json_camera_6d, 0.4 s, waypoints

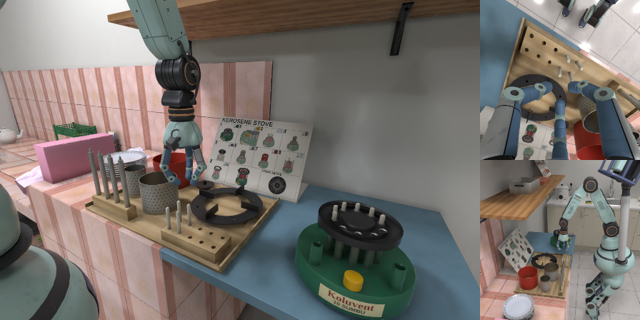R -137 47 577, -1 95 32, -86 -17 48, 30, tips 0 -23 146, 20 11 146, -20 11 146. Base. Camera 406, 1 -95 -32
{"arm": {"position": [-0.137, 0.047, 0.577], "rotation": [-0.505, 0.273, -0.819, -0.863, -0.167, 0.477], "gripper": 0.030, "thumb": [0.000, -0.023, 0.146], "index": [0.020, 0.011, 0.146], "middle": [-0.020, 0.011, 0.146]}, "base": [0.000, 0.000, 0.000]}

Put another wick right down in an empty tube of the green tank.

{"arm": {"position": [-0.138, 0.061, 0.582], "rotation": [-0.506, 0.272, -0.819, -0.863, -0.169, 0.477], "gripper": 0.030, "thumb": [0.000, -0.024, 0.146], "index": [0.020, 0.012, 0.146], "middle": [-0.019, 0.011, 0.147]}, "base": [0.000, 0.000, 0.000]}
